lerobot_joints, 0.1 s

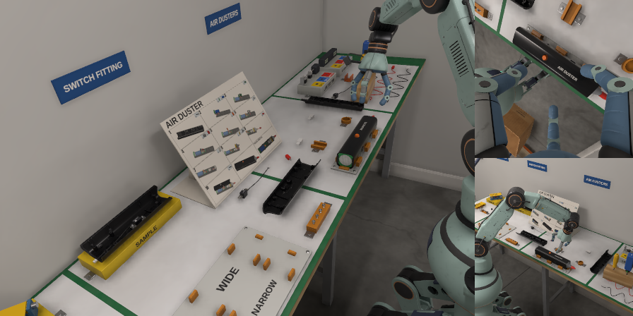R joints 37 25 87 22 80 31, 396 -221 967, -8 40 -91, 22 -89 -41, 90, tips 0 -53 147, 46 26 147, -47 26 147. Torso joints 202. Base. Camera -134 789 1498, 65 -52 -55, -68 -72 -12
{"j1.pos": 37.5, "j2.pos": 25.0, "j3.pos": 86.9, "j4.pos": 22.2, "j5.pos": 79.7, "j6.pos": 30.6, "grip.pos": 63, "thumb_x.pos": 0.0, "thumb_y.pos": -52.7, "thumb_z.pos": 146.6, "index_x.pos": 46.2, "index_y.pos": 26.2, "index_z.pos": 146.9, "middle_x.pos": -46.7, "middle_y.pos": 26.1, "middle_z.pos": 146.8, "t1.pos": 202.0, "forward.pos": 0.0, "left.pos": 0.0, "turn_left.pos": 0.0}

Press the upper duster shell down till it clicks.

{"done": true}
